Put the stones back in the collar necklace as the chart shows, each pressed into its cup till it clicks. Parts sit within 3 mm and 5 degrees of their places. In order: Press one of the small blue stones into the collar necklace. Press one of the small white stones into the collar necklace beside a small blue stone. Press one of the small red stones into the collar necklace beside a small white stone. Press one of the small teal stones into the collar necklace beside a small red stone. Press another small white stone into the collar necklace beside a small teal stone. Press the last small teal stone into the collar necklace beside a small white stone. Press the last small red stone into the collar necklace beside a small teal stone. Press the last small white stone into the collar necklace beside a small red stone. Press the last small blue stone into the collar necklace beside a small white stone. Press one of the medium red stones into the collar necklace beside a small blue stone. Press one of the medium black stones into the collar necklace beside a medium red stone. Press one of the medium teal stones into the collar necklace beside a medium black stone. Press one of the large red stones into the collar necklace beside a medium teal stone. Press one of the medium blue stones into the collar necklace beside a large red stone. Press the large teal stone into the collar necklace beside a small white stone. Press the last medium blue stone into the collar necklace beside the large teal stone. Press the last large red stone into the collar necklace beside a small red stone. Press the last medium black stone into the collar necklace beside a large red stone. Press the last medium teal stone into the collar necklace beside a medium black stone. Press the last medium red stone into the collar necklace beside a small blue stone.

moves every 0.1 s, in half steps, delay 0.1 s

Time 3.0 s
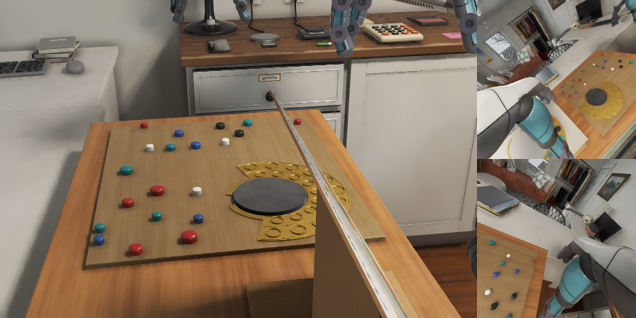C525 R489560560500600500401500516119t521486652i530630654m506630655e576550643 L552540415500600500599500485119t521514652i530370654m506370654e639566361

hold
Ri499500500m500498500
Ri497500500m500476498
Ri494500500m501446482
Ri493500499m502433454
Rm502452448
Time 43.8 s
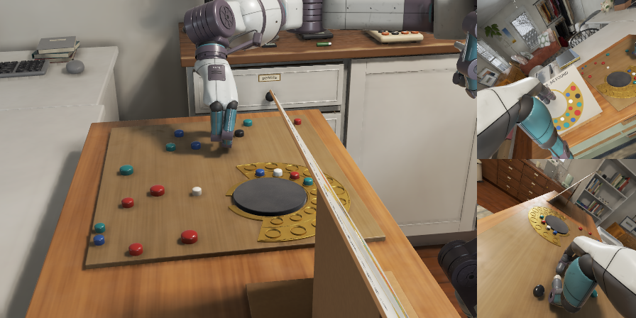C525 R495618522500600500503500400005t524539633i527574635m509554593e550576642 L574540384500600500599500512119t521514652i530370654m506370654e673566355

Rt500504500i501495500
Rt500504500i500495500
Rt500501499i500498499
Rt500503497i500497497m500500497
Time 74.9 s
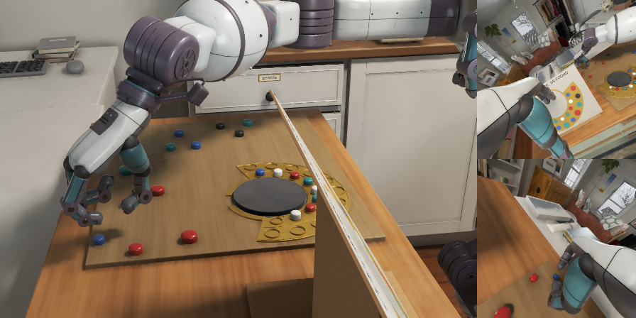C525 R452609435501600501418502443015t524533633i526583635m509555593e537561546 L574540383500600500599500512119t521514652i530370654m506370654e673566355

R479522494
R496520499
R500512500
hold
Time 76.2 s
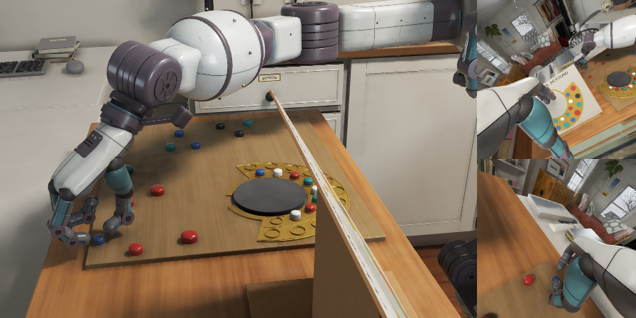C525 R448617434500600500420500440009t524537633i526579635m509555593e539567540 L574540383500600500599500512119t521514652i530370654m506370654e673567355

Rt500501500i501495500
Rt500502500i500495500
Rt500504500i500495500
Rt500504500i500495500
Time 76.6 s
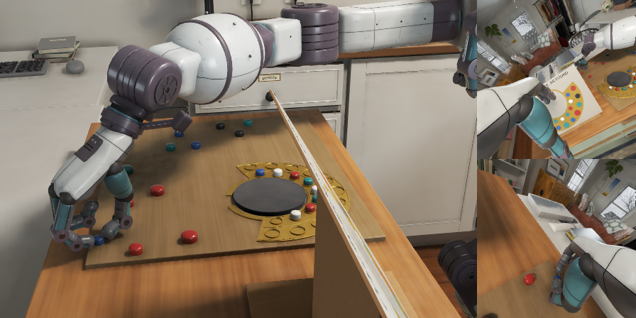C525 R448618434500600500420500440004t524539634i527573636m509555593e539567540 L574540384500600500599500512119t521514652i530370654m506370654e673566355

Rt500505500i500498500
Rt500501499i500498499m500500499
R500500500t500503497i501496497m500500496
R500492500t500504497i501494496
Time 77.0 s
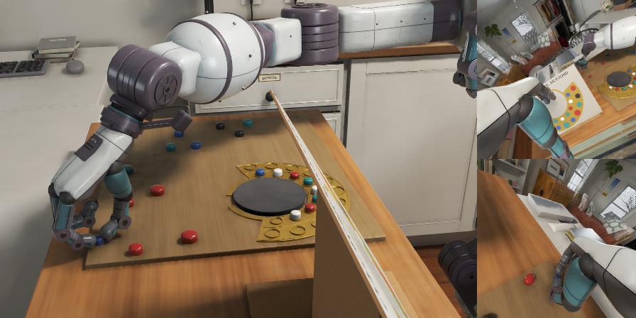C525 R448618434500600500420500440001t524541634i527571637m509555593e539567540 L574540384500600500599500512119t521514652i530370654m506370654e673567355

R504480501i501495497m500500496
R522466504500494500500t501506498i501494497m500500496
R546462508500488500500m500500496e483478551
R573470513500484500500m500500496e477480579
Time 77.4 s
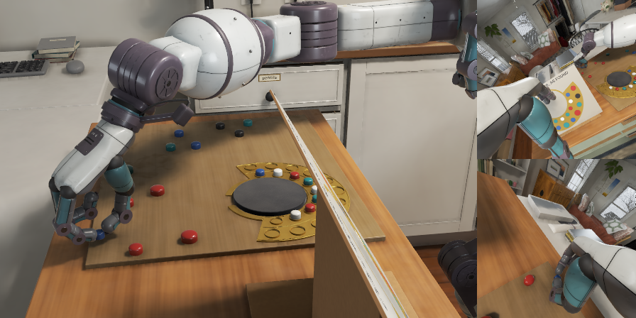C525 R449615434500600500420500439002t524540633i527570636m509555588e538566542 L574540383500600500599500512119t521514652i530370654m506370654e673567355

R595482516500482500500e477488589
R607496517501480498500m500500496e481498588
R609498516501480498500e486500577
R609502516501480496500m500500496e491502568
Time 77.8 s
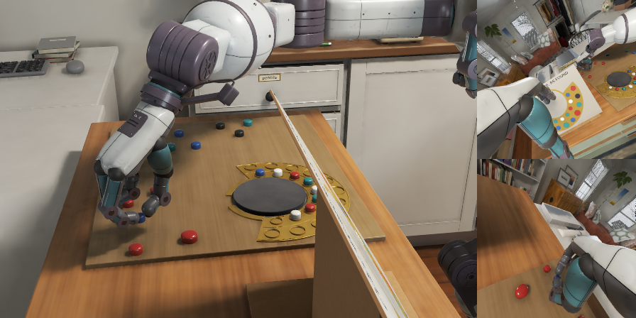C525 R466610437498600500428499431002t524540633i527570636m509555583e534563559 L574540384500600500599500512119t521514652i530370654m506370654e673567355

R611500517501480496500e494502563
R611502517501480496500e496502555
R611502517501480496500e498502549
R609502516501480496500e499502545
